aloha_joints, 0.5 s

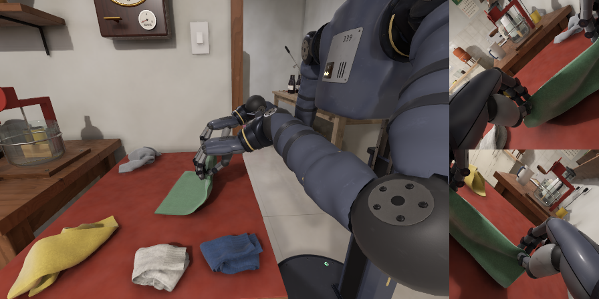R joints -6 22 -22 133 -2 -62 23, 455 -132 910, 37 8 -93, 90 21 38, 2, tips 15 43 121, 21 60 125, 4 62 125, -13 55 121, -27 57 109. L joints 42 38 -81 129 -9 -78 76, 455 51 910, 37 -8 -93, -90 21 -38, 0, tips 18 -45 121, 22 -62 125, 4 -59 125, -12 -55 122, -28 -57 109. Torso joints 734. Base. Camera 417 548 1161, -1 -94 -35, -100 2 -3
[0.731, 0.661, -1.410, 2.250, -0.165, -1.367, 1.321, 0.00, 0.018, -0.045, 0.121, 0.022, -0.062, 0.125, 0.004, -0.059, 0.125, -0.012, -0.055, 0.122, -0.028, -0.057, 0.109, -0.099, 0.392, -0.392, 2.326, -0.029, -1.083, 0.401, 0.03, 0.015, 0.043, 0.121, 0.021, 0.060, 0.125, 0.004, 0.062, 0.125, -0.013, 0.055, 0.121, -0.027, 0.057, 0.109, 0.734, 0.000, 0.000, 0.000]

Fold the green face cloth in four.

[0.702, 0.662, -1.425, 2.259, -0.204, -1.373, 1.331, 0.00, 0.017, -0.056, 0.117, 0.020, -0.050, 0.121, 0.004, -0.055, 0.123, -0.012, -0.055, 0.122, -0.028, -0.058, 0.110, -0.142, 0.396, -0.394, 2.335, -0.053, -1.056, 0.408, 0.00, 0.017, 0.055, 0.116, 0.020, 0.048, 0.121, 0.004, 0.057, 0.123, -0.013, 0.055, 0.121, -0.027, 0.057, 0.109, 0.734, 0.000, 0.000, 0.000]
